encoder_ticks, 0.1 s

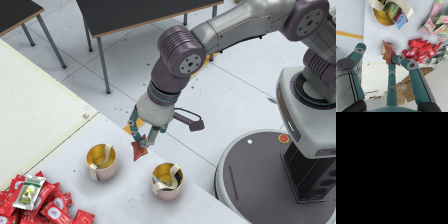R joints -20 37 64 58 -16, 543 177 169, 34 12 -93, 75 56 35, 38, tips 0 -61 123, 7 4 124, -7 4 124. Torso joints 475. Camera 526 546 751, -6 -60 -80, -100 9 0
1820,2467,2780,2703,1871,38,0,-61,123,7,4,124,-7,4,124,475

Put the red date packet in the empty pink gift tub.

1852,2550,2641,2718,1848,36,0,-61,123,6,4,123,-6,4,123,475
